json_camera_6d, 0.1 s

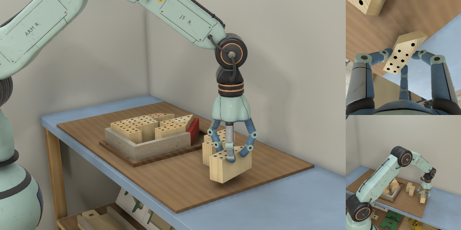R 144 93 1293, 5 95 30, 73 17 -66, 42, tips 0 -35 146, 21 15 145, -21 15 145. Base. Camera 576, -4 -95 -31
{"arm": {"position": [0.144, 0.093, 1.293], "rotation": [0.681, -0.255, 0.686, 0.730, 0.171, -0.661], "gripper": 0.042, "thumb": [0.000, -0.035, 0.146], "index": [0.021, 0.015, 0.145], "middle": [-0.021, 0.015, 0.145]}, "base": [0.000, 0.000, 0.000]}

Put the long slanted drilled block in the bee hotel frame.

{"arm": {"position": [0.138, 0.060, 1.294], "rotation": [0.684, -0.254, 0.684, 0.728, 0.173, -0.664], "gripper": 0.027, "thumb": [0.000, -0.020, 0.142], "index": [0.018, 0.005, 0.142], "middle": [-0.017, 0.006, 0.142]}, "base": [0.000, 0.000, 0.000]}
